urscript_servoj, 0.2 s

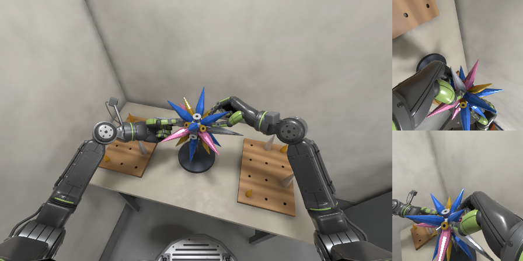R joints 14 22 -12 114 66 -54 18, 472 -54 1001, 3 83 -56, 92 19 33, 12, tips 17 26 125, 16 62 124, 6 45 62, -10 43 56, -22 41 51. L joints 16 28 -18 98 83 -57 95, 498 71 950, 11 -98 18, -49 10 87, 9, tips 14 -31 124, 16 -65 125, 6 -45 62, -10 -43 56, -22 -41 51. Torso joints 455. Base. Head 0 52. Camera 98 0 1417, 61 0 -79, 0 -100 0
servoj([0.2375, 0.3763, -0.2034, 1.9909, 1.1506, -0.9433, 0.3167]) # right
rq_move(224) # right
set_thumb([0.017, 0.026, 0.125]) # right
set_index([0.016, 0.062, 0.124]) # right
set_middle([0.006, 0.045, 0.062]) # right
set_ring([-0.010, 0.043, 0.056]) # right
set_little([-0.022, 0.041, 0.051]) # right
servoj([0.2777, 0.4803, -0.3153, 1.7150, 1.4442, -0.9976, 1.6609]) # left
rq_move(230) # left
set_thumb([0.014, -0.031, 0.124]) # left
set_index([0.016, -0.065, 0.125]) # left
set_middle([0.006, -0.045, 0.062]) # left
set_ring([-0.010, -0.043, 0.056]) # left
set_little([-0.022, -0.041, 0.051]) # left
set_torso([0.455])
set_base([0.000, 0.000, 0.0000])
set_head([0.0002, 0.9071])

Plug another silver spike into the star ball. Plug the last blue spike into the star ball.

servoj([0.3516, 0.4026, -0.2257, 1.8231, 1.3927, -1.0187, 0.1098]) # right
rq_move(255) # right
set_thumb([0.018, 0.060, 0.111]) # right
set_index([0.021, 0.035, 0.113]) # right
servoj([0.1454, 0.4855, -0.2972, 1.8826, 1.2394, -0.8712, 1.8764]) # left
rq_move(255) # left
set_thumb([0.019, -0.060, 0.112]) # left
set_index([0.021, -0.035, 0.112]) # left
set_ring([-0.010, -0.043, 0.055]) # left
set_little([-0.021, -0.041, 0.051]) # left
set_head([0.0002, 0.9087])
